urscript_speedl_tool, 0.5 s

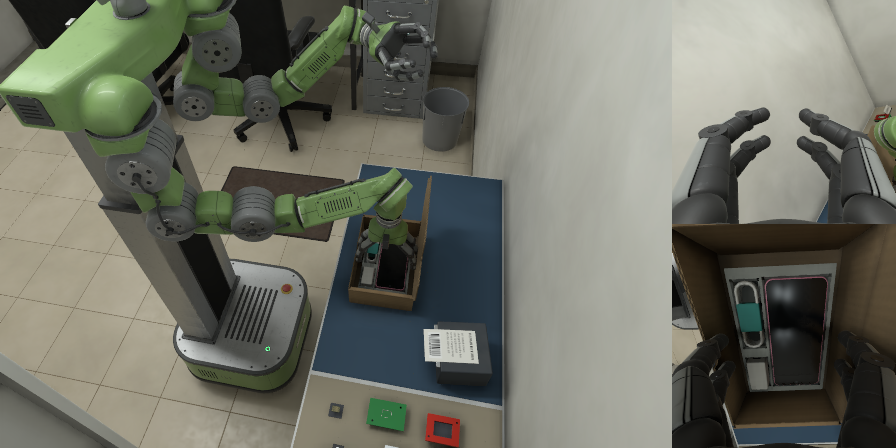R 84 1032 704, 1 100 -1, 98 -1 -20, 123, tips 18 -70 146, 18 69 147, -18 69 147, -18 -69 147. L 156 600 916, 58 -13 -80, -63 55 -55, 32, tips 19 24 147, 18 -24 147, -18 -24 147, -18 24 147. Base. Camera 1091, -4 79 62, 100 5 0

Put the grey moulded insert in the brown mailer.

speedl(in_tool([0.000, 0.000, 0.000, 0.00, 0.00, 0.00]), a=5) # right
rq_move(1) # right
set_thumb([-0.001, -0.002, 0.000]) # right
set_index([0.000, 0.002, 0.000]) # right
set_middle([0.000, 0.003, 0.000]) # right
set_ring([0.000, -0.003, 0.001]) # right
speedl(in_tool([-0.170, 0.026, -0.090, -0.14, -0.83, -0.60]), a=5) # left
rq_move(190) # left
set_thumb([0.000, 0.000, 0.000]) # left
set_index([0.000, 0.000, 0.000]) # left
set_middle([0.000, 0.000, 0.000]) # left
set_ring([0.000, 0.000, 0.000]) # left
set_base([0.000, 0.000, 0.000])
